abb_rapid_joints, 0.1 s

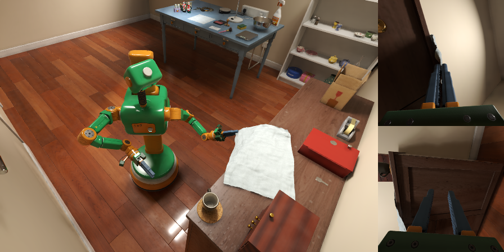R joints 104 23 -133 133 161 62 -147, 390 66 626, 67 70 -26, -19 -18 -97, 30. L joints -47 19 47 108 70 52 -125, 174 549 728, 38 68 63, -29 -56 78, 3. Torso joints 416. Camera 908 200 1554, -69 6 -72, 4 100 5
T_ROB_R: MoveAbsJ [103.7,22.6,-132.6,133.4,161.0,61.6,-147.2], vmax, fine, tool0;
T_ROB_R: g_MoveTo 29.8;
T_ROB_L: MoveAbsJ [-47.3,18.8,47.3,108.0,69.9,52.2,-125.2], vmax, fine, tool0;
T_ROB_L: g_MoveTo 2.6;
Set_torso [416.0];

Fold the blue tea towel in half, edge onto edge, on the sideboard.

T_ROB_R: MoveAbsJ [103.7,22.6,-132.6,133.5,161.1,61.6,-147.2], vmax, fine, tool0;
T_ROB_L: MoveAbsJ [-48.5,15.2,49.8,114.0,72.4,49.5,-130.4], vmax, fine, tool0;
T_ROB_L: g_MoveTo 3.1;
